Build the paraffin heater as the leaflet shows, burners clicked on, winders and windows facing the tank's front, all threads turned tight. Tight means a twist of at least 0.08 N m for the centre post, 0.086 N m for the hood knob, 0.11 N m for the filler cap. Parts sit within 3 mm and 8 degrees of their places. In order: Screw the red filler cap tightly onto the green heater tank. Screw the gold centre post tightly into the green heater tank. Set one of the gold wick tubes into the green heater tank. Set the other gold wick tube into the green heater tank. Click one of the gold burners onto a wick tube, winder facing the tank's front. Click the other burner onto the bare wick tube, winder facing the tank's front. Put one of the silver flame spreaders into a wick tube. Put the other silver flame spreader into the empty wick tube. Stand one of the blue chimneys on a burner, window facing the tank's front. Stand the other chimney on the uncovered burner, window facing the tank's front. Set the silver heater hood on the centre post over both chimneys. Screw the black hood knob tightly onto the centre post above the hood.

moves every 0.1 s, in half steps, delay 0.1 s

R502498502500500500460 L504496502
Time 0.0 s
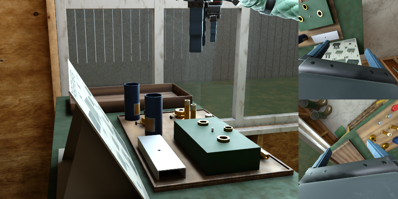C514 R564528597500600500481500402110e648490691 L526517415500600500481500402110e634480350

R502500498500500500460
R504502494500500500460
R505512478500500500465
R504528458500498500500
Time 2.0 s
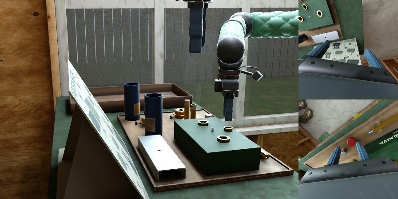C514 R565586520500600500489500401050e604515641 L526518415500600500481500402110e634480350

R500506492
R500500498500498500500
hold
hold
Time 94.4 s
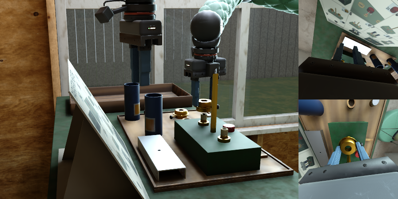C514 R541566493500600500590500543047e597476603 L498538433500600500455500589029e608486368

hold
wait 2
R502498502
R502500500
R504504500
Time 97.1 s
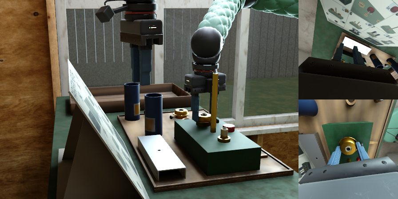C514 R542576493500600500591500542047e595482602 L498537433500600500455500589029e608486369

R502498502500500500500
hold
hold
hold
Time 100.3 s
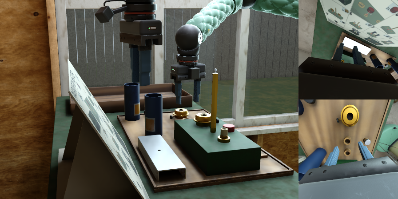C514 R534577543500600499588500547060e606482639 L498538433500600500455500589029e609486368

R488528584500496500500e510534535
R491520556e503530518
R495510530
R499502512
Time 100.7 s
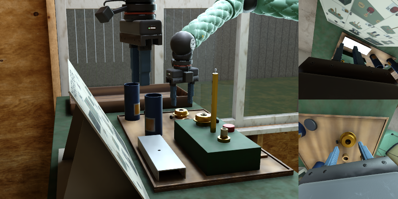C514 R531583559500600499587500549060e611486649 L498538433500600500455500589029e609486368

hold
hold
hold
R502504502
R502510502502498500500
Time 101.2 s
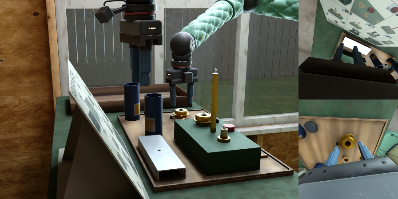C514 R531583559500600499587500549060e611487650 L498538433500600500455500589029e609486368

R502524502
R502532500502498502500
R502528502
R502514502
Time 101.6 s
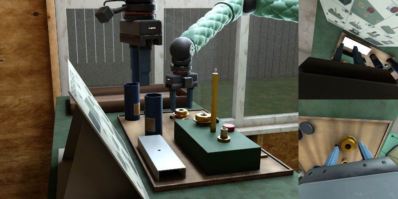C514 R531589560500600501587500550060e610489649 L498538433500600500455500589029e609486368

hold
hold
R502498502500500500476
hold
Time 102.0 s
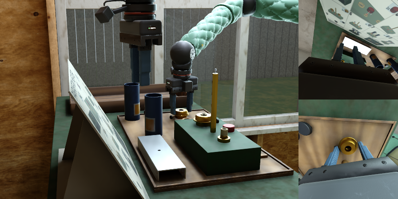C514 R531591560499600501587500550060e610490649 L498538433500600500455500589029e609486368

hold
hold
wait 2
R502492500
R502486500
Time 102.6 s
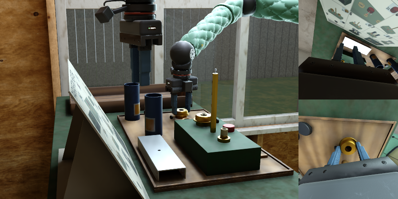C514 R531591560500600501587500550048e610490649 L498538433500600500455500589029e609486368

R504470498
R508454496500496500500
R519442485500486500500
R534440467500474500500
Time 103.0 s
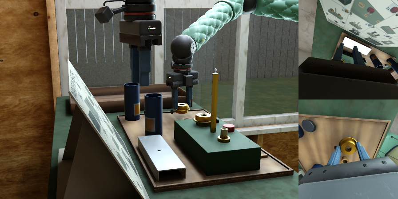C514 R531584559500600501585500552048e611488649 L498538433500600500455500589029e609486368

R548446448500460500500
R559454437500448500500e487486471
R569458427498440498500e485486467
R574460423498438498500e485492469
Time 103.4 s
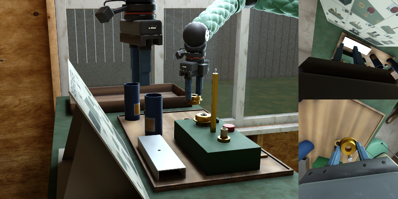C514 R542574546499600501563500578048e611481647 L498538433500600500455500589029e609486368

R572460423500440500500
R572460423500440500500
R572462423500438500500
R566464423498438500500
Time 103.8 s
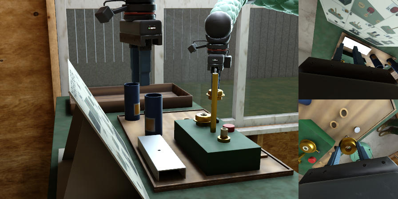C514 R556566531499600500527500596048e609477641 L498538433500600500455500589029e609486368

R554466416498436498500
R540470412500434498500e467506426
R522476405500434500500e466508418
R511482400500432500500e464518410
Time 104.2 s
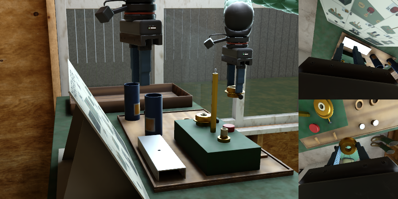C514 R568559510500600500472500596048e604475630 L498538433500600500455500589029e609486368

R505484398500430500500e464526406
R501484400498430500500e468528406
R498484402498432500500
R499484400498430502500
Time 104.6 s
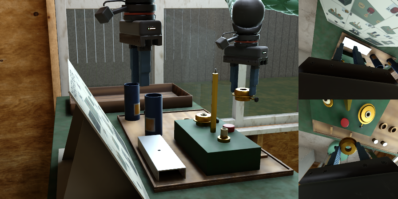C514 R568557490500600500432500573048e598478611 L498538433500600501455500589029e608486368

R499484400498430502500
R498484402500432500500
R494490414500434500500
R483500427498436502500
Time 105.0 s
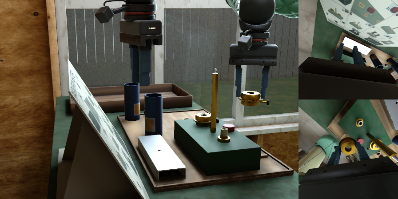C514 R567553465501600500402501522048e594482590 L498538433500600500455500589029e608486369

R464518458498446502500
R448534490500458500500
R443542513500468500500
R447542524498476502500
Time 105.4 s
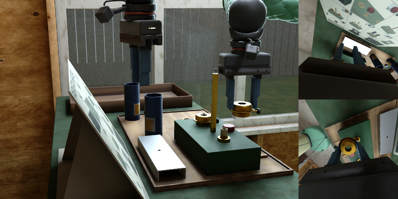C514 R557559457501600500401501484048e592489579 L498538433500600500455500589029e608486369

R463530520498486502500
R483518511500494500500
R496506504
L504496500
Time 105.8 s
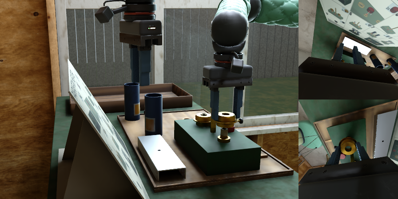C514 R550566460501600500403501474048e591495580 L498538433500600500455500589029e608486368

R502498502500500502500
hold
hold
hold
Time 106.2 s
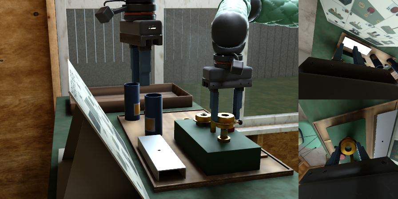C514 R550566460500600500403500474048e591495580 L498538433500600500455500589029e608486368

hold
hold
R504498500
R502500500
R502506502
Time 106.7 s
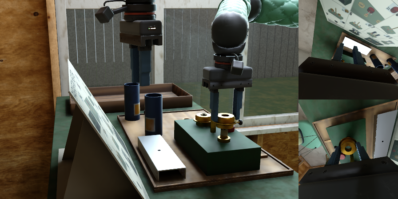C514 R550567460500600500403500474048e591495580 L498538433500600500455500589029e608486369

R502512502
R502520502
R504524502
R504520500
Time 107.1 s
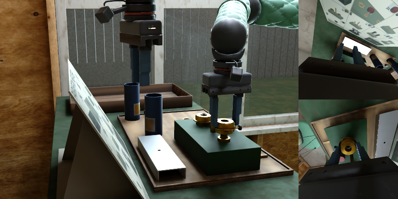C514 R550571460500600500403500474048e591497580 L498538433500600500455500589029e608486369

R502512500
R502504502
hold
hold
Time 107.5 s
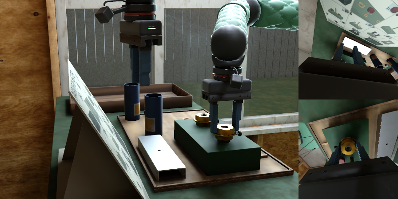C514 R550574460500600500403500474048e591499579 L498538433500600500455500589029e608486369

hold
R502498502
R502502500
R504506500
R504508502
R502508502
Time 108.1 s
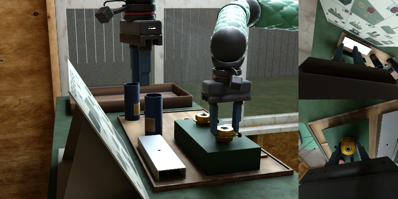C514 R550575460500600500403500474048e591500579 L498538433500600500455500589029e608486369

R502508502
R502514502
R502518502
R502522502
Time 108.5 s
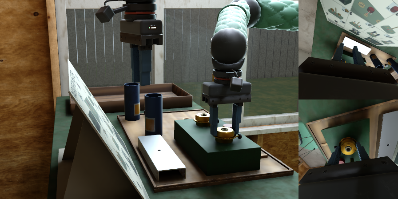C514 R550576460500600499403500474048e591500579 L498537433500600500455500589029e608486369

R502528502
R502530502
R502498502
hold
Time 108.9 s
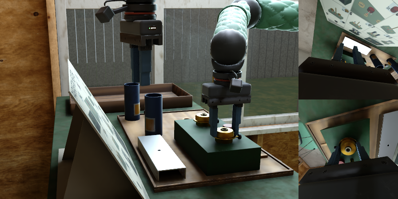C514 R550576460500600500403500474048e590501579 L498538433500600500455500589029e608486369

hold
hold
hold
hold
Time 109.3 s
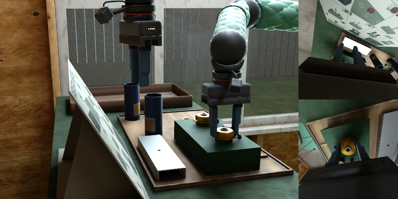C514 R550576460500600500403500474048e591501579 L498538433500600500455500589029e608486369

R504496502
R504494502
hold
L504496502
